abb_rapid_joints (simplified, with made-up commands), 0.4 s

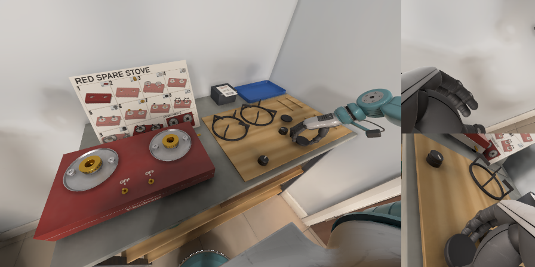R joints 105 104 -106 84 128 -65 -78, 356 -573 853, 0 0 -100, 70 72 0, 47, tips 15 16 124, 24 78 125, 7 78 125. L joints 110 81 -85 92 74 -72 31, 544 522 1007, 0 0 -100, -95 -31 0, 22, tips 15 -28 124, 23 -65 125, 7 -65 125. Torso joints 221. Base. Head -23 46. Camera 179 -31 1276, 64 -27 -72, -39 -92 0
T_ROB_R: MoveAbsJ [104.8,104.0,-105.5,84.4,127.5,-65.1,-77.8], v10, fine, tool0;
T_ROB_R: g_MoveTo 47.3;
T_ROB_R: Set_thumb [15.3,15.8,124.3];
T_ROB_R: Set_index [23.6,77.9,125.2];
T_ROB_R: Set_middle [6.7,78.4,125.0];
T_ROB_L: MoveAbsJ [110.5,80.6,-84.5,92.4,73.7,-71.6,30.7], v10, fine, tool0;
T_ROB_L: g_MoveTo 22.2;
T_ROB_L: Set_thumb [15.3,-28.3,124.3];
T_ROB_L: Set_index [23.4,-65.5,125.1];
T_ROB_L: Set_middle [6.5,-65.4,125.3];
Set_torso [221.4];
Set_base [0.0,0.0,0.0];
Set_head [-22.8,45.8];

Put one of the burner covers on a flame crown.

T_ROB_R: MoveAbsJ [106.4,106.5,-101.4,98.6,120.4,-63.1,-63.3], v150, fine, tool0;
T_ROB_R: g_MoveTo 32.4;
T_ROB_R: Set_thumb [16.1,29.4,122.5];
T_ROB_R: Set_index [22.8,71.2,124.4];
T_ROB_R: Set_middle [6.7,70.7,123.3];
T_ROB_L: g_MoveTo 22.4;
T_ROB_L: Set_thumb [15.1,-28.1,124.3];
T_ROB_L: Set_index [23.4,-65.6,125.0];
T_ROB_L: Set_middle [6.7,-64.9,125.3];
Set_base [0.0,-0.1,0.0];
Set_head [-22.7,45.8];
